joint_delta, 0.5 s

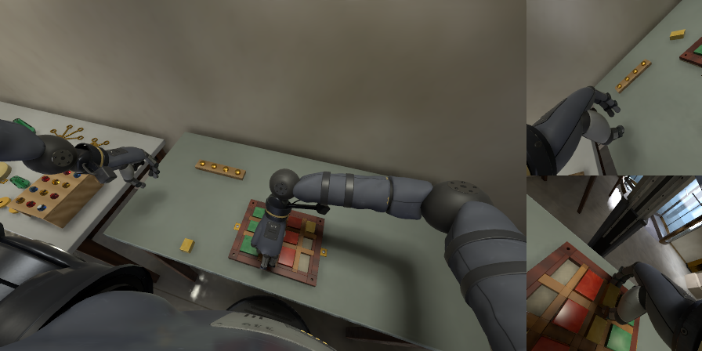R joints 70 8 -102 94 -75 76 80, 300 50 42, 4 8 -100, -100 0 -4, 44, tips 15 17 124, 24 76 125, 6 76 125, -10 42 56, -22 42 51. L joints -7 130 -45 128 117 10 -9, 358 437 164, 0 0 -100, -99 17 0, 25, tips 15 -27 125, 24 -67 125, 6 -67 125, -10 -40 66, -21 -39 60. Torso joints 781. Base. Camera 121 21 634, 58 17 -80, 28 -96 0

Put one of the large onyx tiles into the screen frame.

R494461492435529542497485t501523496i499489498m499489497r500500500l500500500 Lt500500500i500499500m500500500r500500500l500500500 B500500500
